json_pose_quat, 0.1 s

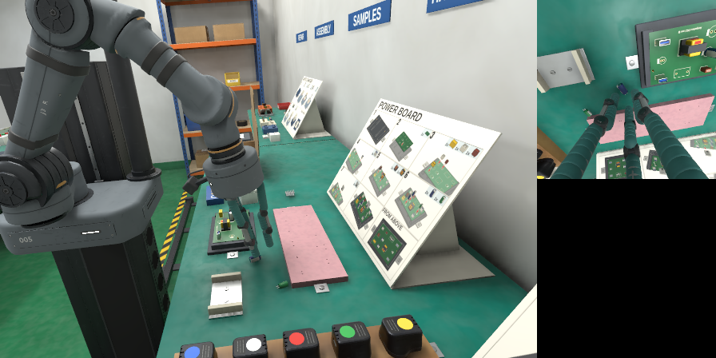R 215 452 38, -6 19 -98, -85 -53 -6, 27. Base. Camera 775 440 396, -93 7 -36, 10 99 -7
{"arm": {"position": [0.215, 0.452, 0.038], "rotation": [0.072, -0.872, 0.479, 0.071], "gripper": 0.027}, "base": [0.000, 0.000, 0.000]}

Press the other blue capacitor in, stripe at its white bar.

{"arm": {"position": [0.216, 0.449, 0.038], "rotation": [0.049, -0.780, 0.620, 0.069]}}
